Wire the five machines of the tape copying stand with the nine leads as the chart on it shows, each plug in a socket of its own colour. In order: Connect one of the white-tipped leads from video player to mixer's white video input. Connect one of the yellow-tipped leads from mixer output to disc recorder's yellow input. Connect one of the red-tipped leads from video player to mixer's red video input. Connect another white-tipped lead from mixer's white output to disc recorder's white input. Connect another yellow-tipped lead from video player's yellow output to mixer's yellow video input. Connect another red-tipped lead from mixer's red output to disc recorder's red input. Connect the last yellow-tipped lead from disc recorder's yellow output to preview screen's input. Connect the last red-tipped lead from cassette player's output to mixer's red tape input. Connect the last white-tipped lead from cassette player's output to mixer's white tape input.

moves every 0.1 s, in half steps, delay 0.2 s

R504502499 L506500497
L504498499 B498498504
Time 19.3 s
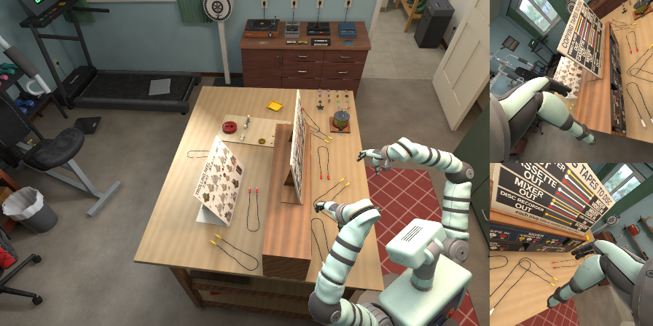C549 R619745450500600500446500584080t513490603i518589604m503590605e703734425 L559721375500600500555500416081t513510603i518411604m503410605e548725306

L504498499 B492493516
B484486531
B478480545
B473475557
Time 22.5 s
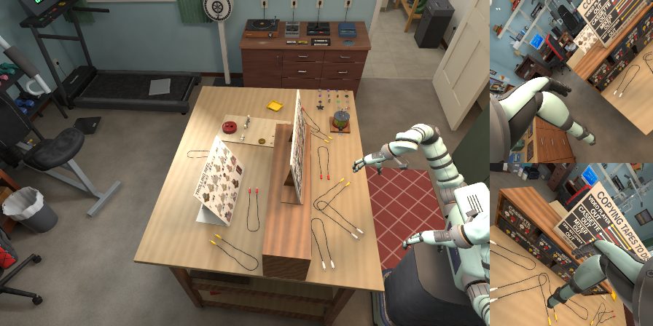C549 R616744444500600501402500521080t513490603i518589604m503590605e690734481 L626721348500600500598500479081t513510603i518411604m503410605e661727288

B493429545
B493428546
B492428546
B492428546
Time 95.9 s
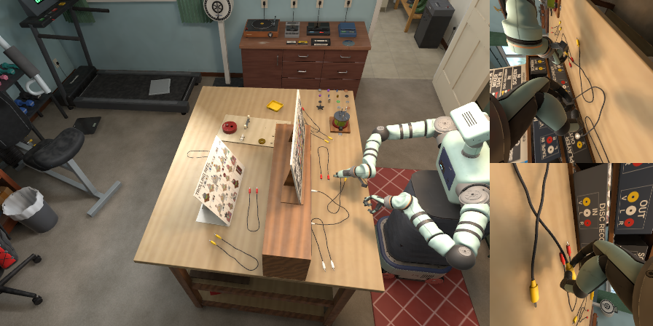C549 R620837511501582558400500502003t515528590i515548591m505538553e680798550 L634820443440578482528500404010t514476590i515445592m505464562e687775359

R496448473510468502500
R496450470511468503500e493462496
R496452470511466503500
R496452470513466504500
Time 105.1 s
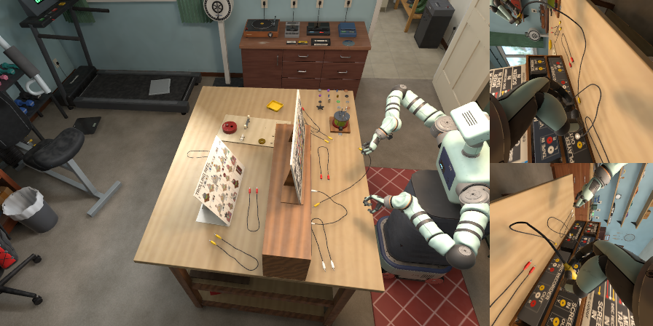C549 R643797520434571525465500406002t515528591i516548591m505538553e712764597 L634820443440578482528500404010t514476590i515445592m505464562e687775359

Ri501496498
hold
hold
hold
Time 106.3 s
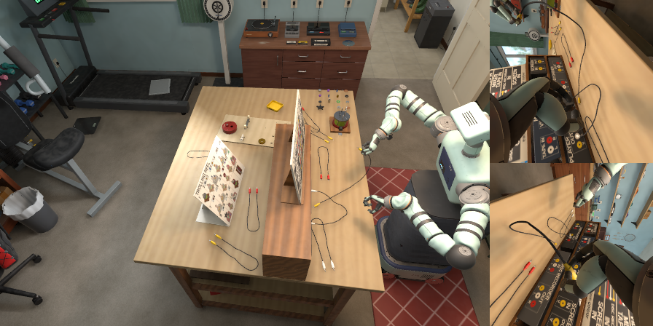C549 R643797520435571525465501406002t514528590i516548592m505538553e711764597 L634820443440578482528500404010t514476590i515445592m505464562e687775359

hold
R504500504
R506496511
R508490523
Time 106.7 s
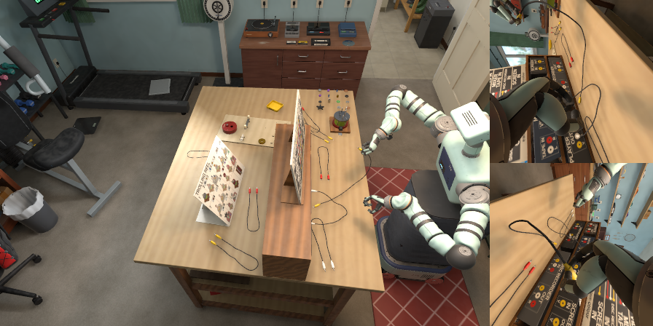C549 R643797520435571525465501406002t514528590i516548592m505538553e711764597 L634820443440578482528500404010t514476590i515445592m505464562e687775359

R510486533500500503500
R512484541
R514480548500500503500
R514478551501500504500
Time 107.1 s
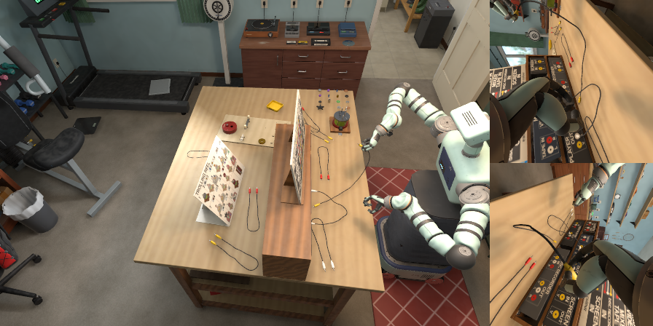C549 R645795526434571525465500406002t514528590i516548592m505538553e717762600 L634820443440578482528500404010t514476590i515445592m505464562e687775358

R514478551
R514480551501500501500
R512480550
R511482543500500503500
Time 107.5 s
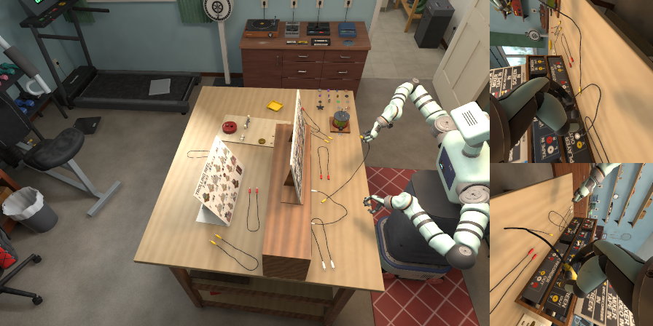C549 R647789537432569525465500406002t514528590i516548592m505538553e729759604 L634820443440578482528500404010t514476590i515445592m505464562e687775358

R510484535
R508490526501500501500
R506496514
R503498506
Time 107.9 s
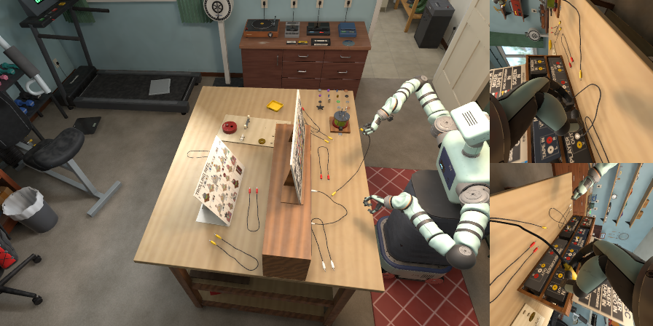C549 R649785546431568525466499406002t514528590i516548592m505538553e740756606 L634820443440578482528500404010t514476590i515445592m505464562e687775358

hold
hold
hold
hold
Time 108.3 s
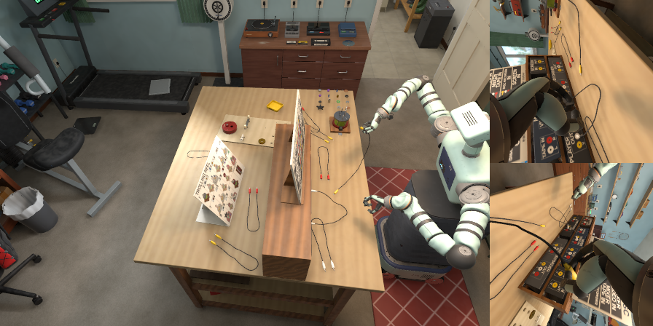C549 R649784548431568525466500406002t514528590i516548592m505538553e742756606 L634820443440578482528499404010t514476590i515445592m505464562e687775359

hold
hold
hold
hold
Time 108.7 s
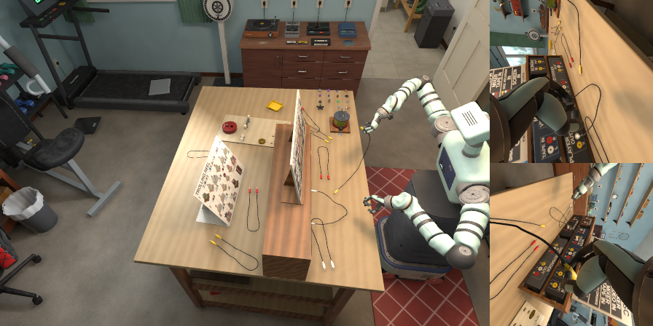C549 R649784548431568525466500406002t514528590i516548592m505538553e742756606 L634820443440578482528499404010t514476590i515445592m505464562e687775359

hold
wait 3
L497504508500498500500
L493506521500494500500
L484508538501488499500
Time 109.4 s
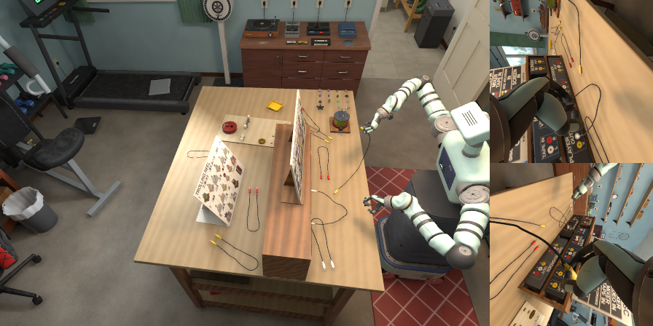C549 R650784548431568525466500406002t514528590i516548592m505538553e742756606 L634820443440578482528499404010t514476590i515445592m505464562e687775359

Rt501505498i500495497 L475512555501484499500
L470514572501480499500
L465514582501476499500
L465514585501476499500
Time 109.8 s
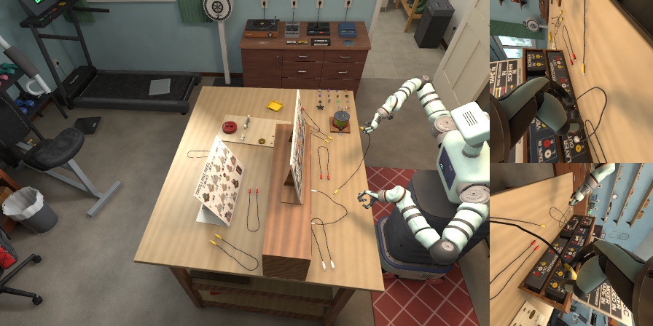C549 R649784548431568525466500406002t515528590i515548591m505538553e742756606 L629822453443579476538500407010t514476590i515445592m505464562e678781367

L465514585503476497500e447516608
L465516585503474497500
L464516583503476500500
L467520575503478500500
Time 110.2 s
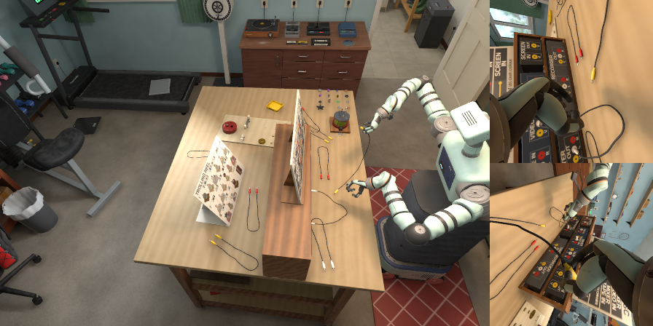C549 R649785548431568525466500406002t515528590i515548591m505538553e742756606 L621825471451581467555499416010t514476590i515445592m505464562e664788389

L474528562503482500500
L483538542503488500500
L488546525503492500500
L494548511
